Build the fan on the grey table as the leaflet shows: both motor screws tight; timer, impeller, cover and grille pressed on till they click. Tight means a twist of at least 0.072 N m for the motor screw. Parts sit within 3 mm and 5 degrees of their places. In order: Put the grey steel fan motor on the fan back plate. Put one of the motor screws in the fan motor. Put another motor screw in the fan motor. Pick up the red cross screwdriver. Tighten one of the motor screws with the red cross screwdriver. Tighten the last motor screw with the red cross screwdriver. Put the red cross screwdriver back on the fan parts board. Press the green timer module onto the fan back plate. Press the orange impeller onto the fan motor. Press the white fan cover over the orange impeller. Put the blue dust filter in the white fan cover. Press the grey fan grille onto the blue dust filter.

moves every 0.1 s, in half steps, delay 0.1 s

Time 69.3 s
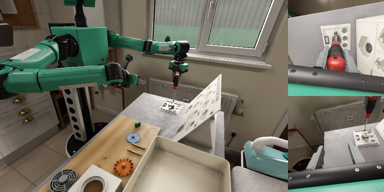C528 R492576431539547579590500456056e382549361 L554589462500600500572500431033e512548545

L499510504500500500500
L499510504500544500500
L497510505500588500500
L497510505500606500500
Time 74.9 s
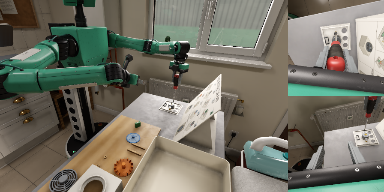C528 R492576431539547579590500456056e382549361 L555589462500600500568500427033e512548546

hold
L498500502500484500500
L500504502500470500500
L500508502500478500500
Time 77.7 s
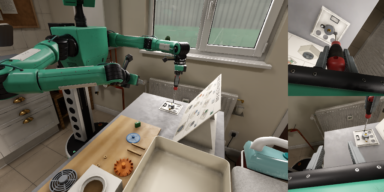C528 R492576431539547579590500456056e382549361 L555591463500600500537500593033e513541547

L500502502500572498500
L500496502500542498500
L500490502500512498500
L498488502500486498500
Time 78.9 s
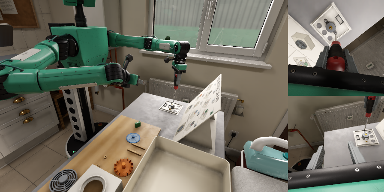C528 R492576431539547579590500456056e382549361 L555589463500600500471500596033e513542547

L498498502500394500500
L498498502500392500500
L496498503500392498500
L496498503500392498500
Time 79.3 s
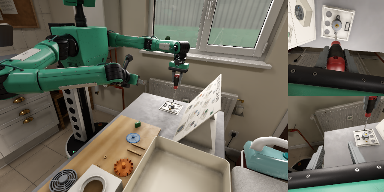C528 R492576431539547579590500456056e382549361 L555589463500600500410500543033e513542547

L497498505498394500500e497516494
L498498502500394500500
L499498504500392500500
L496496501500392498500
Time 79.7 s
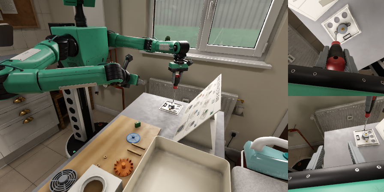C528 R492576431539547579590500456056e382549361 L554589463500600500411500454033e513545547

L496496503500392498500
L498498502500394500500
L498498502500394500500
L498498502500392500500
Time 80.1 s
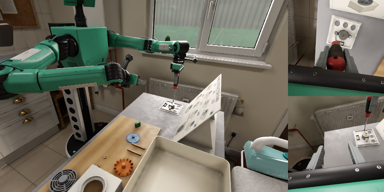C528 R492576431539547579590500456056e382549361 L554589463501600500475500403033e513546547

L498498502500392500500
L498498502500392500500
L498498502500400500500
L498496502500438500500
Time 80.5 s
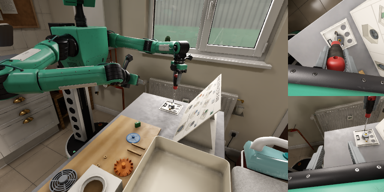C528 R492576431539547579590500456056e382549361 L554589462501600500546500411033e513547546

hold
hold
L500498502500500500500
hold
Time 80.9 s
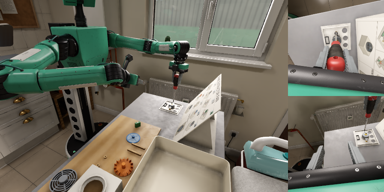C528 R492576431539547579590500456056e382549361 L554589462500600500568500427033e512547546

hold
L496500503500484498500
L496502503500470498500
L498506502500480500500
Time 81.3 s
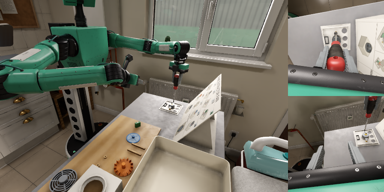C528 R492576431539547579590500456056e382549361 L555590462501600500572499431033e512547546

L500508502500500502500
L496506503500546500500
L497504505498588500500e500506498
L499504504498604502500
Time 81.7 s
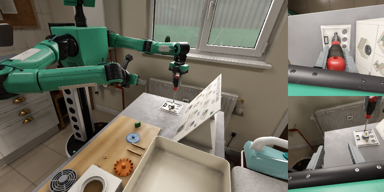C528 R492576431539547579590500456056e382549361 L555591462501600500568500426033e512548545

L498504502500608502500
L495504505500610500500
L495504505500610500500
L497504505500610502500
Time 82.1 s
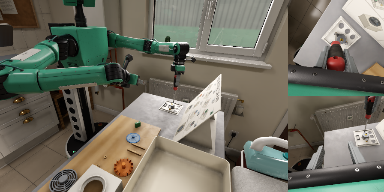C528 R492576431539547579590500456056e382550361 L554591462502600500482500402033e513547547

L497504507500610502500
L497504507500610502500
L499504506500608502500
L499504504502610502500
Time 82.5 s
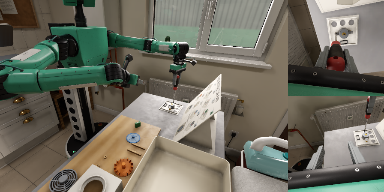C528 R492576431539547579590500456056e382550361 L554591462502600499421501439033e513545548

L499504504502610502500
L499504504502608502500
L499504504502610502500
L501504506500610502500
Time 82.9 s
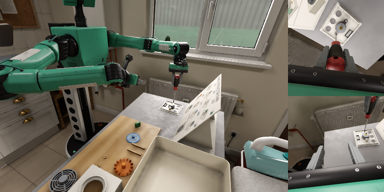C528 R492576431539547579590500456056e382550361 L555591462501600499402501517033e513544547

L501504506500608502500
L499504506500608500500
L498502502502610500500
L501502504502610500500
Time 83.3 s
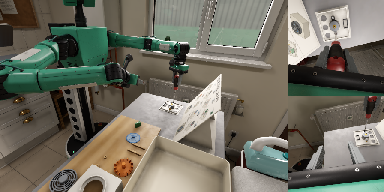C528 R492576431539547579590500456056e382550361 L555591462501600499447501585033e513543548

L501502506500610500500
L501502504500610500500
L501502504500606500500
L499502504500592498500
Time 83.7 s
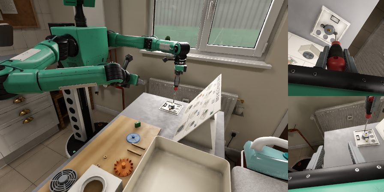C528 R492576431539547579590500456056e382550361 L555591462500600499527501596033e513541547

L499502504500574498500
L496496501502542498500
L500490500502510500500
L501488504500486500500e497504490
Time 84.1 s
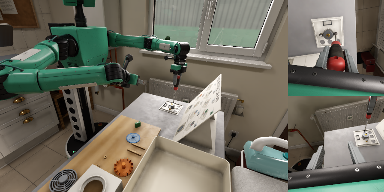C528 R492576431539547579590500456056e382550361 L555591462501600500573500569033e513541547

L499490506498466500500
L499496506500434500500
L499496506500406500500
L494498503500396498500
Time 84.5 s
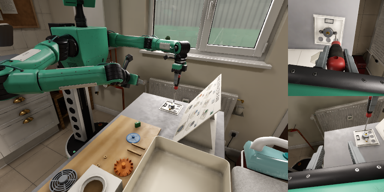C528 R492576431539547579590500456056e382550361 L556589463500600500550500586033e513541547

L495498505500394498500
L497498505500392500500
L498498502500392500500
L498498502500394500500
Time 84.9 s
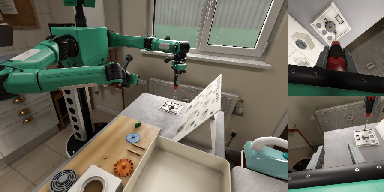C528 R492576431539547579590500456056e382550361 L555589463501600500471500596033e513542547

L498496502500392500500
L499496504500392500500e495512495
L495498505500392498500
L495498505500394498500
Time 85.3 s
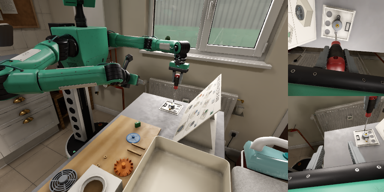C528 R492576431539547579590500456056e382550361 L555589463500600500410500543033e513543547

L498498502500394500500
L498498500500392500500
L494498503500392498500
L496498503500394498500
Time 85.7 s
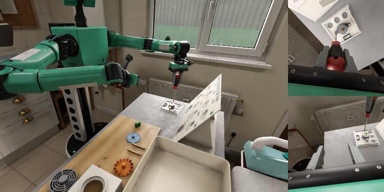C528 R492576431539547579590500456056e382550361 L555589462500600500412500453033e513544547

L498496502500392500500
L498496502500392500500
L500498502500392500500
L500498502500392500500
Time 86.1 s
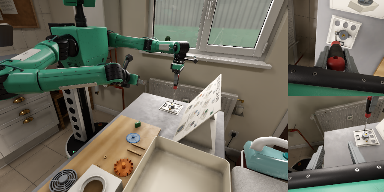C528 R492576431539547579590500456056e382550361 L555589462501600500475500403033e513545547

L498498502500394500500e496512484
L498498502500394500500
L498498502500400500500
L498496502500438500500
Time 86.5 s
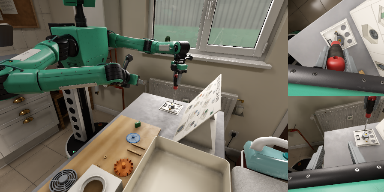C528 R492576431539547579590500456056e382550361 L555590462500600500546500411033e512547546

hold
L496498503500498498500
hold
L499496504500500500500
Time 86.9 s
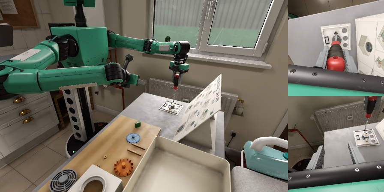C528 R492576431539547579590500456056e382550361 L555589462501600500568499427033e512547546

L499496504
L498498502500496500500
L498500502500482500500
L498504502500472500500
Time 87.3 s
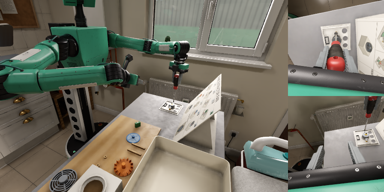C528 R492576431539547579590500456056e382550361 L555589462501600500569500428033e512547546

L498508502500480500500
L498508502500502500500
L496504503500546500500
L496504503500588500500
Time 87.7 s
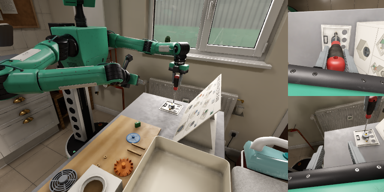C528 R492576431539547579590500456056e382550361 L555591462501600500573500432033e512548545

L498504502500606502500
L499504506498610502500
L495504507498608500500
L495504505500608500500
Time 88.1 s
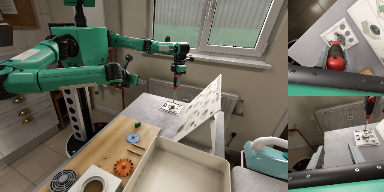C528 R492576431539547579590500456056e382550361 L555591462501600500503500400033e513546547

L499504504500610502500
L499504506500610502500
L499504506500608502500
L499504504502610502500
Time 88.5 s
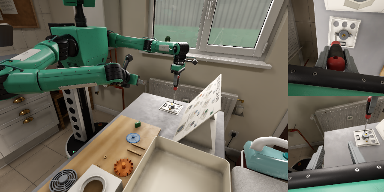C528 R492576431539547579590500456056e382550361 L555591462501600499435500424033e513545547

L499504504502610502500
L499504506500610502500
L499504506500608502500
L497504508500608500500
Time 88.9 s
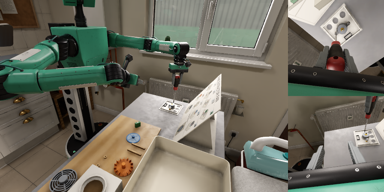C528 R492576431539547579590500456056e382550361 L555591462501600499400501497033e513544547

L497504505502610500500
L501504504502610502500
L503504504502610502500e494504485
L499502504502608500500
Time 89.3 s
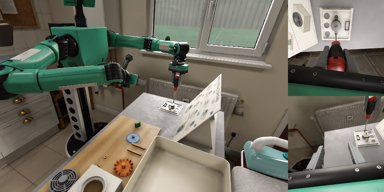C528 R492576431539547579590500456056e382550361 L555591462501600499431501572033e513542547

L498502502502608500500
L501502506500610500500
L501502504500610500500
L501502504500606500500
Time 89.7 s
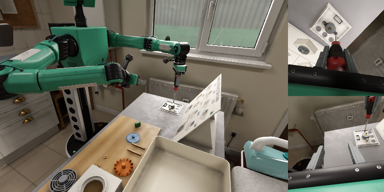C528 R492576431539547579590500456056e382550361 L555591462500600499507501600033e513542547

L500502500502592500500
L501502504500572500500
L497496505500540498500
L497490505
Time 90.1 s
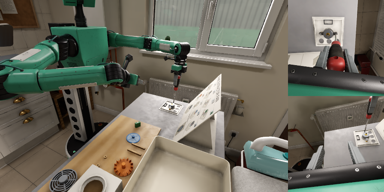C528 R492576431539547579590500456056e382550361 L555591462500600500569500572033e513541546

L501488504500488500500
L498490502500464500500
L498496502500432500500
L499498504500406500500
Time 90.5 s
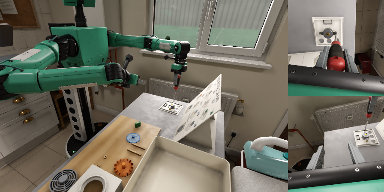C528 R492576431539547579590500456056e382550361 L555590462500600500563500577033e513540546

L499498506500396500500
L497498507500394498500
L495498505500392498500e498514498
L496496503500392500500
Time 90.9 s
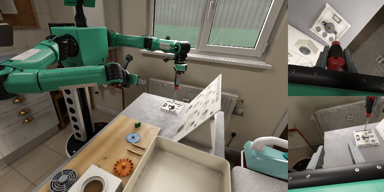C528 R492576431539547579590500456056e382550361 L555590463501600500492500600033e513541547

L496498503500394500500
L496498503500394498500
L496496503500392498500
L499496504500392500500
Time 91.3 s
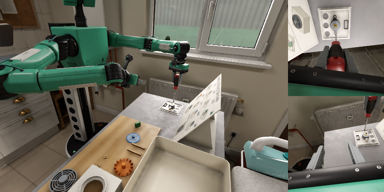C528 R492576431539547579590500456056e382549361 L555590462501600500421500561033e513543547

L498498502500392500500
L496498503500392498500
L494498503500394498500
L498498502500394500500
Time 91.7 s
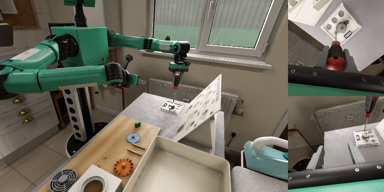C528 R492576431539547579590500456056e382549361 L555589462501600500404501473033e513543547

L500498502500392500500
L496498503500392498500
L496496503500392498500
L498496502500392500500e494510489
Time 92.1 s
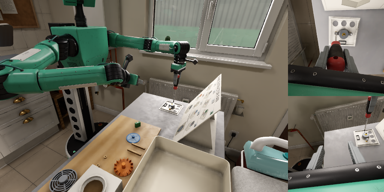C528 R492576431539547579590500456056e382549361 L555590462501600500446501416033e513544547

L498498502500392500500
L500498502500392500500
L500498502500394500500
L498498502500400500500
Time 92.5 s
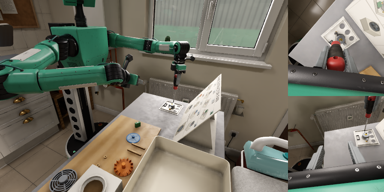C528 R492576431539547579590500456056e382549361 L555590462500600500527500404033e512546546

L494498503500438498500
L499496504500480500500
L501496504
L498498502500500500500
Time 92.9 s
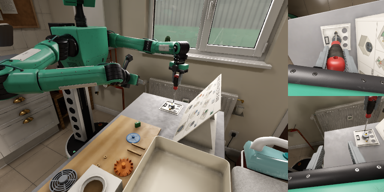C528 R492576431539547579590500456056e382549361 L555590462501600500568500427033e512547546

hold
L498498502500498500500
L498502502500484500500
L498508500500472500500
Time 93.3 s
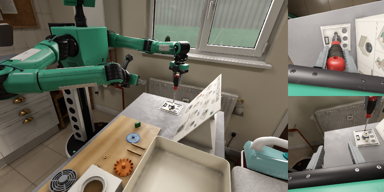C528 R492576431539547579590500456056e382549361 L555590462500600500569500427033e512547545

L498514500500480500500
L497518505498500498500
L499518504498544500500
L501518504498588502500
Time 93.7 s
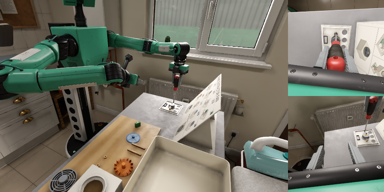C528 R491576431539547579590500456056e382549361 L555591462501600501577499436033e512547545

L498518502500606502500
L498518502500610502500
L498518502500610502500
L499518504498610502500
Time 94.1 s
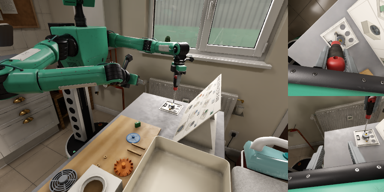C528 R492576431539547579590500456056e382550361 L555591462501600501503501400033e512545545

L499518506498610502500e500514500
L499518506498610502500
L499518504500610502500
L499518504500610502500
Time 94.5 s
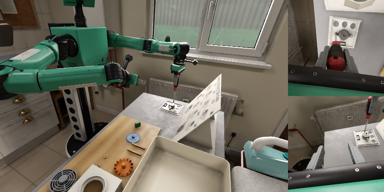C528 R492576431539547579590500456056e382550361 L555591462501600500436501424033e513546546

L499518504500610502500
L499518504500610502500
L501518504500610502500
L501518504500610502500
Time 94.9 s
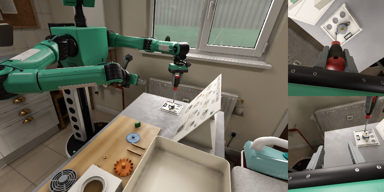C528 R491576431539547579590500456056e382550361 L555591462501600500400501497033e513544546

L501518504500610502500
L501518504500610502500
L499518504500608500500
L499518506498606500500
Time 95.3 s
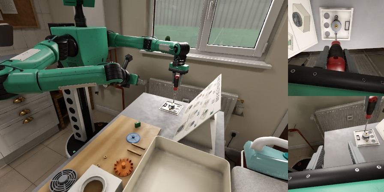C528 R491576431539547579590500456056e382550361 L555591462501600500438500579033e513542546

L503518504500586502500
L503518504500564502500
L501518504500558500500
L501518504500558500500
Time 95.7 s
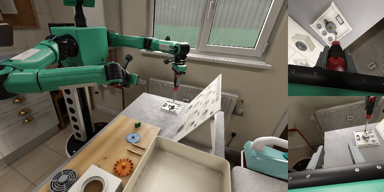C528 R491576431539547579590500456056e382550361 L555591462501600500488500599033e513542546

L501518504500558500500
L500518502500560500500
L500518502500560500500
L500518502500558500500
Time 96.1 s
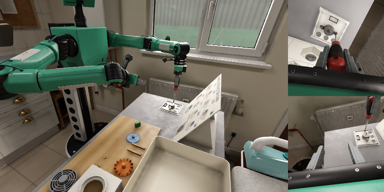C528 R491576432539547579590500456056e382550361 L555591462501600500538500593033e513541546

L500518502500560500500
L501518504498556500500
L501518504498534500500
hold
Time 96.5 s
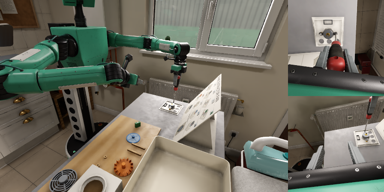C528 R491576431539547579590500456056e382550361 L555591462500600500572500570033e513541546

hold
L499504504
L500494502500498500500
L500490502500486500500
